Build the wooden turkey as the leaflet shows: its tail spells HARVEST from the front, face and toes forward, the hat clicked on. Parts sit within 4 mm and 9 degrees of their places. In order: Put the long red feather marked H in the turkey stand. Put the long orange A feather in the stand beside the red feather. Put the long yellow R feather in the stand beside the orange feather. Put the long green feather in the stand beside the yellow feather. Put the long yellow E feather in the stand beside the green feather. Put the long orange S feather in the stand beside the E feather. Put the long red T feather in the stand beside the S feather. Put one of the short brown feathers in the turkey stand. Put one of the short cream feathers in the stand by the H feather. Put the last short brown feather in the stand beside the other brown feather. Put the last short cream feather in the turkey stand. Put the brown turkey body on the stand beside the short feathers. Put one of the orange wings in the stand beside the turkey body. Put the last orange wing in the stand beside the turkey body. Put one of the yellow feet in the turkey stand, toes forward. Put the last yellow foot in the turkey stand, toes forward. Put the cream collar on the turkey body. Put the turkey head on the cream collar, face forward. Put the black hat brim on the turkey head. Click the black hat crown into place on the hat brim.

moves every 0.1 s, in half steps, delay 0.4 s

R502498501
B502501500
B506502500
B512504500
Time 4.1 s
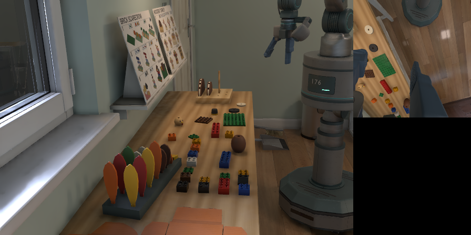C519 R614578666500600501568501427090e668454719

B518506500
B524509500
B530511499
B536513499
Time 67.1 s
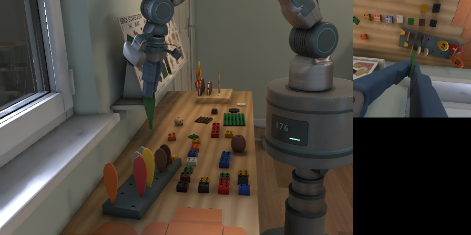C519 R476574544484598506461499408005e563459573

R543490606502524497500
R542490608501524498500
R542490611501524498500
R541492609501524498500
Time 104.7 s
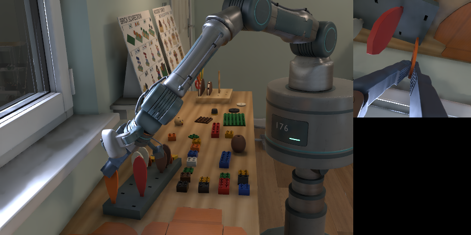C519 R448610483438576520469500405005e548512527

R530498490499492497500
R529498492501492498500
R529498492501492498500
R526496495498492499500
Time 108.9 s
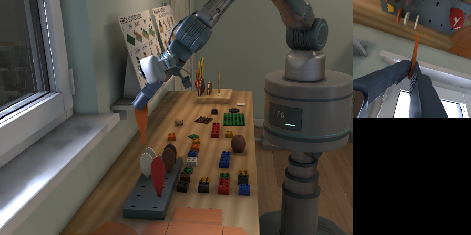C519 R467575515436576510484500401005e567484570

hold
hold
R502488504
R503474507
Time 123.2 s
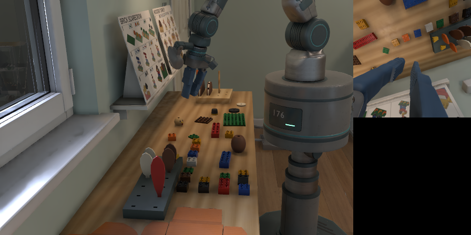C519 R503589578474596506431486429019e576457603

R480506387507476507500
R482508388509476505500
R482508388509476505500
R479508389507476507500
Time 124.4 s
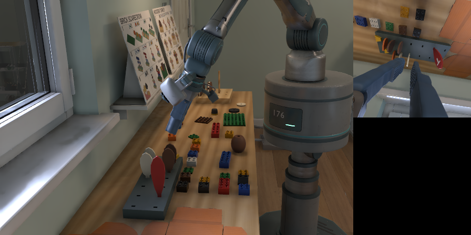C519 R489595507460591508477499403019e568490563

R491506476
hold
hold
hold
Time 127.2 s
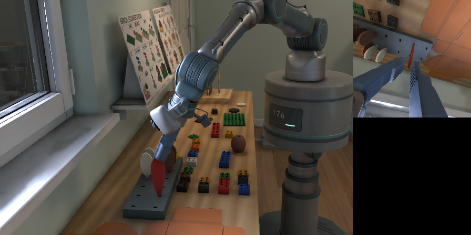C519 R481606488458590508484501401019e563514553

hold
R501498503
hold
hold
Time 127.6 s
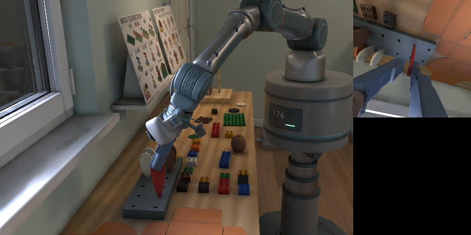C519 R479611489458590508484501401019e562517553

hold
hold
R502496504
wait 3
R502496504499500502481
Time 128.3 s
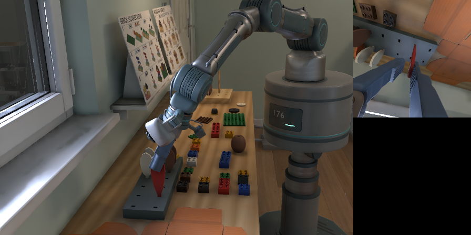C519 R479611489458590508484501401019e562516553

hold
hold
R501498503
hold
hold
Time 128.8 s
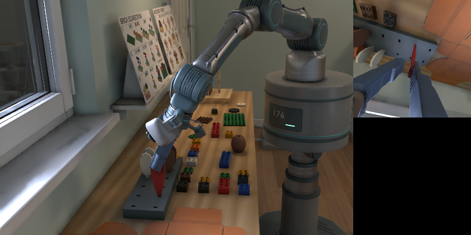C519 R479611490457590507484500401018e562515554

hold
hold
R501490503
R501480503
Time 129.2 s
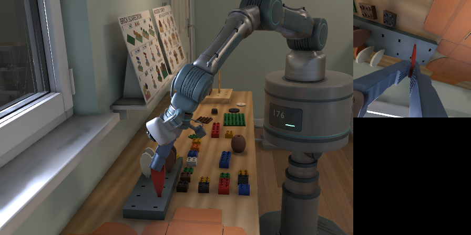C519 R479611490457590507484500401005e562516554

R501466503
R502458504
R511450502
R522450499
R541460495
R556476492501500498500
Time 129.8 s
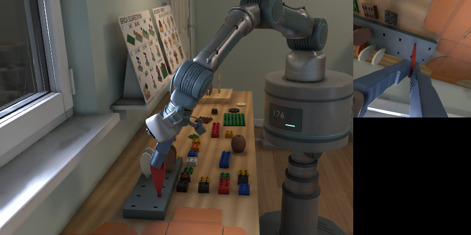C519 R479607490457590507484500401005e563512554

R558484493
R545486495
R532488498
R519492500
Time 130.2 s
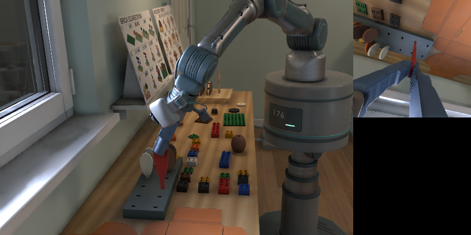C519 R485599489457590507484500401005e567504555

R509494501
hold
hold
hold
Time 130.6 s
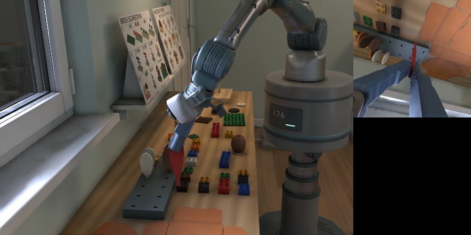C519 R493596487457590507484501401005e571499554

B497498500
B490492500
B479483500
R500492507497500501500 B469474500
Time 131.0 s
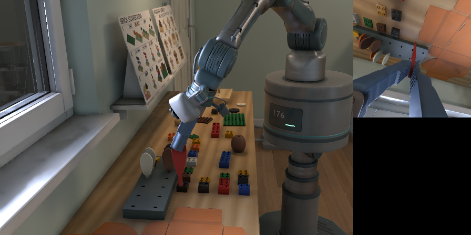C519 R494596487458590507484501401005e571499554

B460467500
R500496504 B454463501
B451460501
B451460501
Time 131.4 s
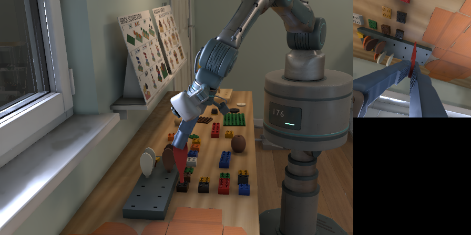C519 R495596497457590507484501401005e573498564

B453462500
B459466500
R502498501 B466472500
B476480500
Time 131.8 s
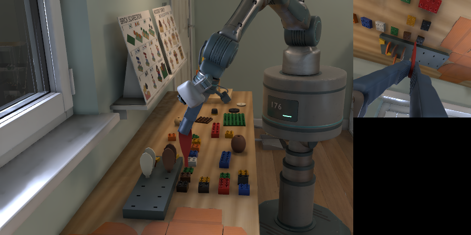C519 R500596522457590507484500401005e577499589

B487489500
hold
hold
hold
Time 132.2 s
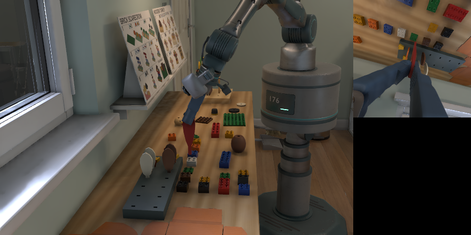C519 R503596541457590506484500401005e580499608

hold
R501494506500500500500
hold
R501498503
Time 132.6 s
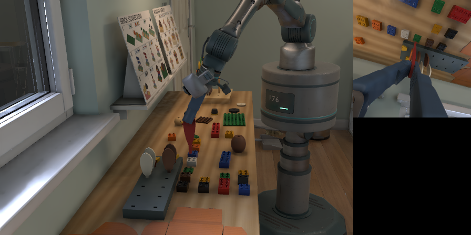C519 R503596541457590507484500401005e580499609

hold
hold
R501486503
R501474503
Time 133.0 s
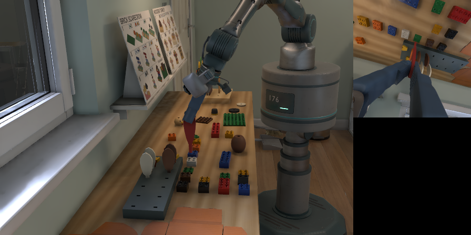C519 R503596541457590507484500401005e580499609

R501452503
R501434506
R501414506
R501404510
R503406525
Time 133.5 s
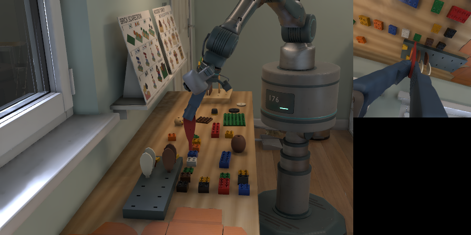C519 R503592541457590507484500401005e581497610

R506416544498502499500
R510430565497504498500
R509444581494508499500
R513460597492510498500
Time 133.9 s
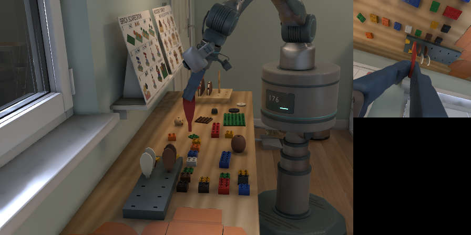C519 R503573543457590507484500401005e583488614

R516470608489512498500
R515480613488514497500
R516490615489516495500
R516500615489516495500
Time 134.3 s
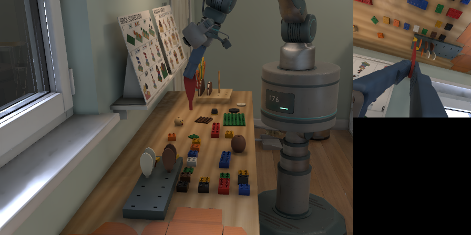C519 R505562559458591505480496402005e588471627

R517504614489514495500
R517506614486514496500
R517506614486516496500
R520508613489516495500
